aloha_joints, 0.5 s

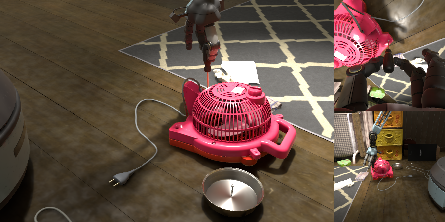R joints -11 76 15 73 140 -27 130, 831 266 220, 17 0 -99, -15 99 -3, 19, tips 0 -24 175, 30 94 176, 0 18 177, -30 94 176. Torso joints 133. Camera 545 -824 707, 12 84 -53, 99 -14 1
[-0.192, 1.325, 0.265, 1.281, 2.439, -0.475, 2.275, 0.13, 0.000, -0.024, 0.175, 0.030, 0.094, 0.176, 0.000, 0.018, 0.177, -0.030, 0.094, 0.176, 0.133]

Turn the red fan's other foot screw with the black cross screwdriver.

[-0.313, 1.327, 0.113, 1.231, 2.628, -0.513, 2.818, 0.03, 0.000, -0.010, 0.170, 0.030, 0.094, 0.176, 0.000, -0.004, 0.168, -0.030, 0.094, 0.176, 0.133]
